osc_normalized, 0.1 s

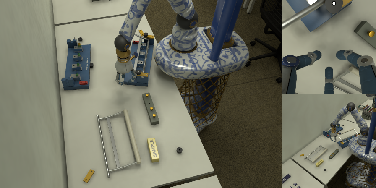R 430 143 119, 0 0 -100, -9 100 0, 36, tips 0 -26 147, 22 13 147, -22 13 147. Base. Camera 575 1054 1158, -15 -60 -78, -97 25 0

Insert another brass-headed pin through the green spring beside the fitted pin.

[-0.110, 0.085, -0.027, -0.003, -0.005, 0.073, 0.49, 0.000, 0.000, 0.000, 0.000, 0.000, 0.000, 0.000, 0.000, 0.000, 0.000, 0.000, 0.000]
